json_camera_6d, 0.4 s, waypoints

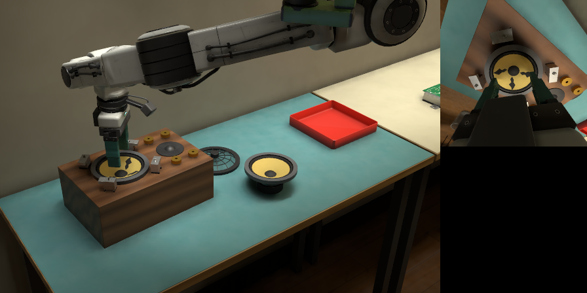R -242 16 1307, 0 86 52, 10 -51 85, 68. Base. Camera 1650, 0 -86 -51
{"arm": {"position": [-0.242, 0.016, 1.307], "rotation": [-0.995, -0.052, 0.082, 0.097, -0.513, 0.853], "gripper": 0.068}, "base": [0.000, 0.000, 0.000]}

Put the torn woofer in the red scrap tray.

{"arm": {"position": [-0.241, 0.038, 1.320], "rotation": [-0.996, -0.047, 0.075, 0.089, -0.513, 0.854], "gripper": 0.094}, "base": [0.000, 0.000, 0.000]}
